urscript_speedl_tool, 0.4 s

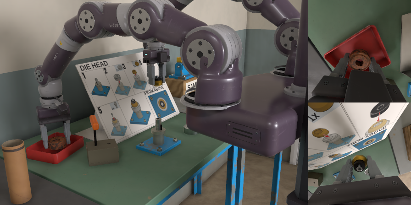R 5 283 1247, 0 100 0, 79 0 61, 41. L -323 418 978, 1 100 0, 90 -1 43, 59. Base. Camera 456, -1 29 96, 100 2 0

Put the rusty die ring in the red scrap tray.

speedl(in_tool([0.000, 0.000, 0.000, 0.00, 0.00, 0.00]), a=5) # right
rq_move(159) # right
speedl(in_tool([-0.001, -0.001, 0.042, 0.00, 0.00, 0.00]), a=5) # left
rq_move(124) # left
set_base([0.000, 0.000, 0.000])
